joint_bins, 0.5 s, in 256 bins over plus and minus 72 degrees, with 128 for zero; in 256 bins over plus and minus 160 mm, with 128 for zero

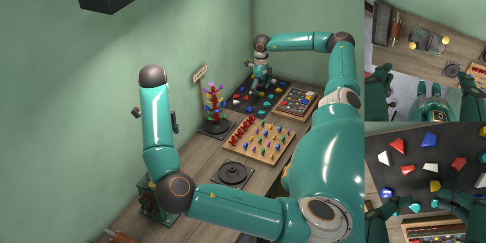R joints -24 95 42 92 -82 82 -71, 367 -596 42, 2 1 -100, -34 -94 -1, 41, tips 0 -30 130, 12 28 131, -12 29 130. L joints 131 49 -62 79 -72 114 -23, 501 78 308, 0 0 -100, 0 -100 0, 126, tips 0 75 145, 12 -74 147, -12 -74 147. Torso joints 397. Base. Camera 78 821 1080, 34 -70 -63, -93 -34 -13

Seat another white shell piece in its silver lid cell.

125 159 93 103 166 97 115 84 128 128 128 128 128 128 128 128 128 128 128 128 128 128 128 128 255 128 128 128 128 128 128 128 128 128 128 128 128 128
